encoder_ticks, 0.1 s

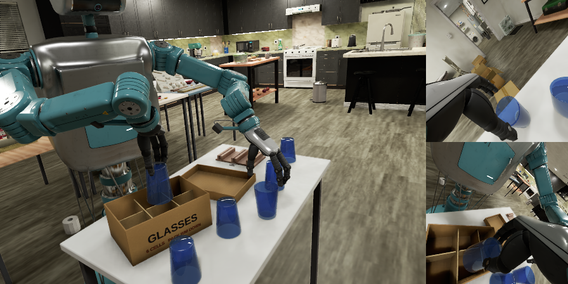R joints 79 10 -63 62 99 -99 -83, 490 -27 214, 0 -1 -100, -70 71 -1, 45, tips 16 16 125, 21 77 126, 4 76 125. L joints 67 39 -69 88 35 -69 61, 613 238 127, -1 -1 -100, -98 -18 1, 87, tips 15 4 125, 21 -98 126, 4 -98 126. Torso joints 285. Base. Camera 1121 -295 498, -77 55 -33, 60 79 -8
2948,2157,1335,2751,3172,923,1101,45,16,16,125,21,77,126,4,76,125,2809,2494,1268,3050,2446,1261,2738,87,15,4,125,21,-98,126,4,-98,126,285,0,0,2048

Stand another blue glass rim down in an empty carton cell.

2948,2158,1336,2752,3172,924,1102,30,17,36,121,20,64,124,4,69,124,2808,2493,1267,3050,2442,1259,2740,88,15,5,125,21,-98,125,4,-98,126,285,0,0,2048
